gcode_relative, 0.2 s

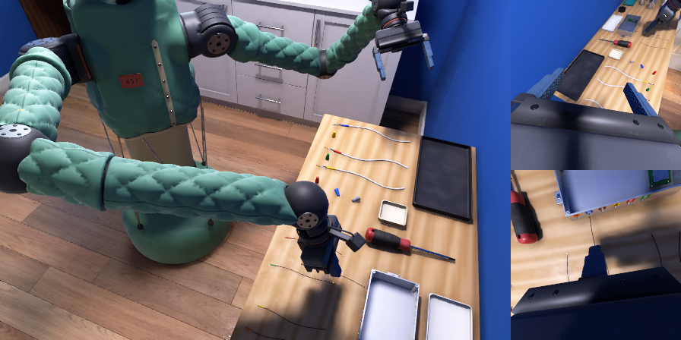R 892 231 42, 29 29 -91, 70 -71 0, 0. L 543 638 228, 84 -21 -50, -38 -89 -26, 110. Camera 1165 -62 758, -63 26 -73, 40 92 -1

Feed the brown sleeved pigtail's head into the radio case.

T1 G91 G1 X1.8 Y0.3 Z-0.6
